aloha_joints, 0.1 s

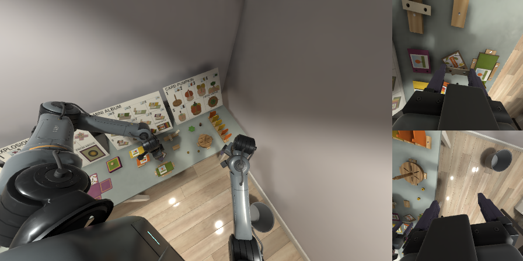R joints 19 -6 -37 90 20 -110 18, 463 5 227, 0 0 -100, 0 -100 0, 94. L joints 28 70 -80 106 -44 -29 87, 257 379 62, 0 0 -100, -41 -91 0, 55. Torso joints 771. Base. Camera 209 38 923, 35 27 -90, 62 -79 0
[0.488, 1.227, -1.391, 1.856, -0.775, -0.514, 1.520, 0.59, 0.339, -0.113, -0.640, 1.562, 0.341, -1.920, 0.318, 1.00, 0.771, 0.000, 0.000, 0.000]

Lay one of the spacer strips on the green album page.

[0.412, 1.243, -1.424, 1.968, -0.696, -0.616, 1.544, 0.47, 0.339, -0.112, -0.641, 1.562, 0.341, -1.919, 0.319, 1.00, 0.771, 0.000, 0.000, 0.000]
